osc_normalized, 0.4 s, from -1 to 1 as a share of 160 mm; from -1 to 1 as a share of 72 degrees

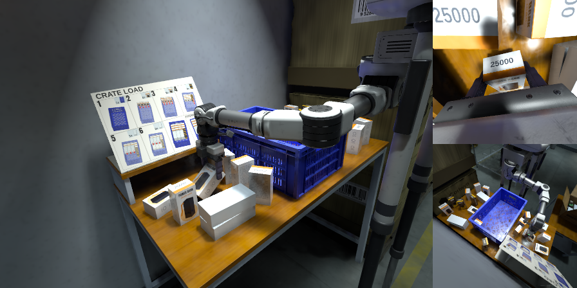R 581 451 901, 0 0 -100, -100 -3 0, 72. Base. Camera -55 861 1327, 76 -53 -39, -60 -80 -9

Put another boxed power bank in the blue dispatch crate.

[-0.003, 0.007, 0.050, 0.001, 0.003, -0.001, -0.25, 0.000, 0.000, 0.000]
